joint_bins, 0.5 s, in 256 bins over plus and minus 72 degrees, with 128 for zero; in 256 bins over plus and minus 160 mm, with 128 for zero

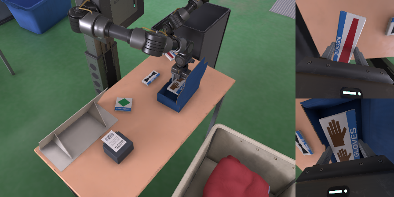R joints 87 -9 -122 74 -58 6 -93, 502 20 105, -1 0 -100, 100 -2 -1, 80. L joints 74 35 -124 135 -66 -40 -19, 271 256 75, 0 0 -100, -41 -91 0, 57. Torso joints 857. Base. Camera 935 -927 1252, -36 51 -78, 82 57 -1

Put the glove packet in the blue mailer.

110 123 124 104 132 125 114 237 128 128 128 128 128 128 127 126 128 128 128 128
